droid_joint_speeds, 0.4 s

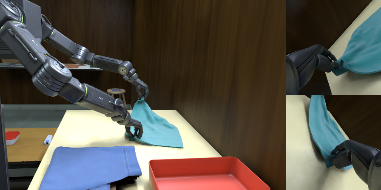R joints 45 35 -82 73 35 -20 31, 564 -137 13, 11 7 -99, 85 51 13, 0, tips 11 39 101, 18 51 105, 2 50 105, -11 46 102, -23 46 92. L joints 49 32 -60 67 40 -45 27, 656 207 112, 5 -1 -100, -98 17 -5, 0, tips 14 -39 102, 18 -51 106, 2 -47 104, -10 -43 102, -23 -45 92. Torso joints 827. Base. Camera 419 -1160 454, 17 96 -23, 99 -16 4

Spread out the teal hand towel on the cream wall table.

[0.04, 0.09, 0.03, 0.19, 0.01, -0.12, 0.02, 1.00, 0.000, 0.000, 0.000, 0.000, 0.000, 0.000, 0.000, 0.000, 0.000, 0.000, 0.000, 0.000, 0.000, -0.002, 0.000, -0.01, 0.06, 0.00, 0.10, 0.04, -0.02, -0.03, 1.00, 0.000, 0.000, 0.000, 0.000, 0.000, 0.000, 0.000, 0.000, 0.000, 0.000, 0.000, 0.000, 0.000, 0.000, 0.000, 0.000, 0.000, 0.000, 0.000]
